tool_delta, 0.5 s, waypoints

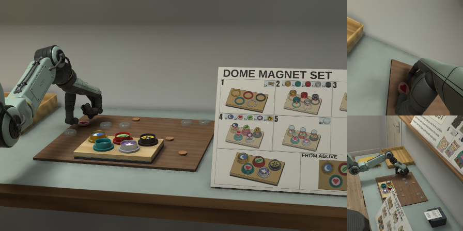R -303 600 1723, 0 100 0, 64 0 77, 25, tips 22 25 129, 22 87 131, 8 52 90, -13 49 80. Base. Camera 622, -1 32 95, 100 3 0

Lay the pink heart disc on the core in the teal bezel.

R499500508500500500491t500506500i502491500m500500500r500500500 B500500500
